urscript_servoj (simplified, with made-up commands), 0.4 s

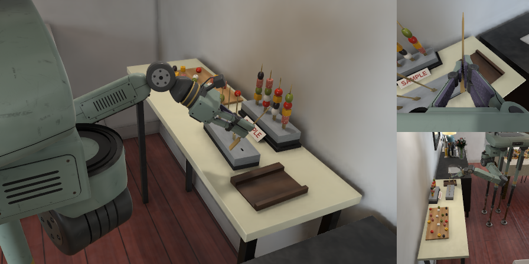R joints -109 75 73 125 75 56 26, 657 191 143, 74 -44 -52, -56 -82 -10, 2. Torso joints 599. Base. Camera 182 -425 598, 41 74 -53, 88 -47 4
servoj([-1.9032, 1.3141, 1.2727, 2.1897, 1.3088, 0.9739, 0.4551])
rq_move(251)
set_torso([0.599])
set_base([0.000, 0.000, 0.0000])

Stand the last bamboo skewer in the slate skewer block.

servoj([-1.9695, 1.0884, 1.2997, 2.1642, 1.3042, 0.8392, 0.5754])
rq_move(255)
